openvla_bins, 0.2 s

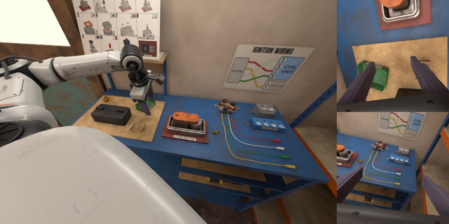R 398 118 81, 14 -22 97, 99 5 -13, 128. L -89 -31 573, 8 50 86, -18 86 -48, 76. Base. Head 42 43. Camera 500, 0 -73 -68

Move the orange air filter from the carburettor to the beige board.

128 128 128 128 128 128 255 167 131 119 120 131 127 151 128 128 128 128 128
